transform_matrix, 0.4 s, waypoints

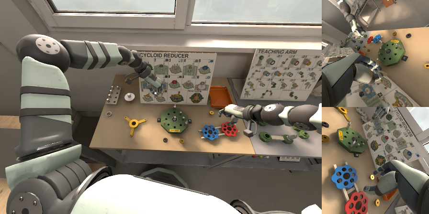R 452 -226 121, 0 0 -100, 71 71 1, 26, tips 13 12 105, 12 66 105, 5 36 62, -9 34 56. L 525 132 141, -1 1 -100, 10 100 1, 4, tips 13 -31 104, 20 -47 105, 5 -47 105, -8 -36 46. Base. Head 12 56. Camera 124 15 636, 54 12 -83, 21 -98 0
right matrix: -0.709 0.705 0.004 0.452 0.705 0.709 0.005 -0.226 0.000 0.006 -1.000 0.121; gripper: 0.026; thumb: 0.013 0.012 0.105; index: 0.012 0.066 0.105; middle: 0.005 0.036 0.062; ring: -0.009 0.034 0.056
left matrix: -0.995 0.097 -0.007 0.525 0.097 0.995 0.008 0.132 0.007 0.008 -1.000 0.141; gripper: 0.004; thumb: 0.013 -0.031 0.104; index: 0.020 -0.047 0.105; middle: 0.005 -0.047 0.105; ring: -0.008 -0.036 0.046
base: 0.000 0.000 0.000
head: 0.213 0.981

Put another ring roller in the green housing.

right matrix: -0.709 0.705 0.004 0.453 0.705 0.709 0.004 -0.226 0.000 0.006 -1.000 0.121; thumb: 0.013 0.011 0.105
left matrix: -0.925 0.380 -0.005 0.510 0.379 0.925 0.008 0.043 0.008 0.005 -1.000 0.117; gripper: 0.000; thumb: 0.014 -0.040 0.101; index: 0.018 -0.042 0.103; middle: 0.005 -0.043 0.103
